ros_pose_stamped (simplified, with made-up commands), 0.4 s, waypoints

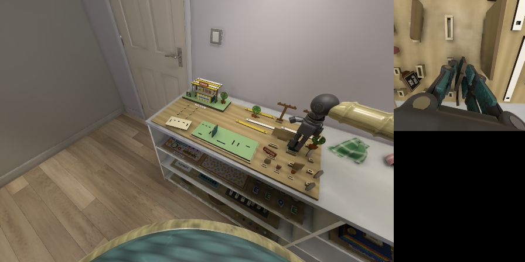R 690 -406 69, 0 0 -100, 78 -63 0, 22. Base. Head 9 44. Camera 132 11 630, 71 11 -69, 15 -99 0
pose: {position: {x: 0.6898, y: -0.4056, z: 0.0687}, orientation: {x: -0.903, y: -0.431, z: 0.001, w: 0.000}}
gripper: {position: 0.0220}
base: {forward: 0.0000, left: 0.0000, turn_left: 0.000}
head: {pan: 0.151, tilt: 0.768}

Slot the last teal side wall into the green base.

pose: {position: {x: 0.6896, y: -0.4051, z: 0.0697}, orientation: {x: -0.902, y: -0.431, z: 0.000, w: 0.000}}
gripper: {position: 0.0000}
head: {pan: 0.153, tilt: 0.768}
